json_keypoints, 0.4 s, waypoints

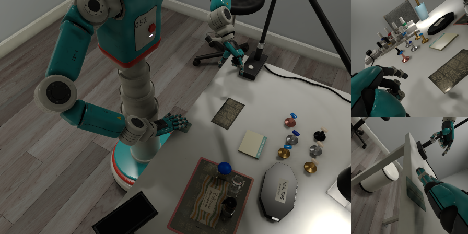R 276 -132 742, 12 25 -96, 19 94 27, 16, tips 36 69 49, 18 92 66, 3 97 71, -12 94 67, -26 82 56. L 315 136 831, 15 -37 -92, -99 -5 -15, 47, tips 10 8 79, 10 -70 80, 4 -29 49, -6 -27 44, -14 -26 39. Camera 611 -501 1469, -39 47 -79, 77 64 0
{"right": {"points": [261.4, -162.3, 857.6, 272.2, -149.0, 737.5, 279.0, -115.0, 747.3], "thumb": [36.2, 69.0, 48.7], "index": [17.8, 92.4, 66.2], "middle": [2.7, 97.4, 71.1], "ring": [-11.5, 93.8, 66.8], "little": [-26.4, 81.8, 55.6]}, "left": {"points": [296.8, 180.3, 941.2, 282.2, 134.0, 826.4, 348.5, 137.4, 836.3], "thumb": [9.8, 7.8, 79.2], "index": [9.9, -69.7, 80.0], "middle": [3.8, -28.8, 49.1], "ring": [-6.4, -26.7, 43.8], "little": [-14.4, -25.5, 38.9]}}

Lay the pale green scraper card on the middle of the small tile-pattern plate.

{"right": {"points": [232.3, -106.7, 884.8, 274.7, -115.5, 771.2, 269.1, -77.1, 772.8], "thumb": [36.3, 69.1, 48.7], "index": [17.8, 94.5, 64.1], "middle": [2.7, 101.4, 67.1], "ring": [-11.9, 96.6, 62.7], "little": [-26.6, 81.7, 54.7]}, "left": {"points": [296.9, 180.6, 941.0, 282.3, 134.2, 826.2, 348.8, 137.5, 836.1], "thumb": [9.8, 7.9, 79.2], "index": [9.8, -68.9, 79.7], "middle": [3.8, -28.9, 48.5], "ring": [-6.4, -26.1, 43.2], "little": [-14.1, -25.4, 38.4]}}
